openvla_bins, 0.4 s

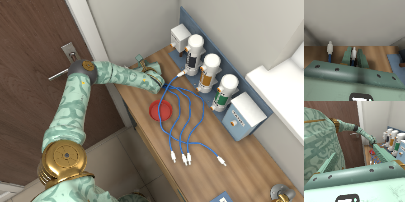R 145 350 644, -60 -69 40, 79 -59 17, 110. L -40 -168 1238, -21 -47 86, 95 -30 7, 20. Base. Camera 1103, -6 -39 -92

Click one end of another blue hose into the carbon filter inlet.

128 128 128 128 128 128 255 128 131 135 128 127 126 46 128 128 128
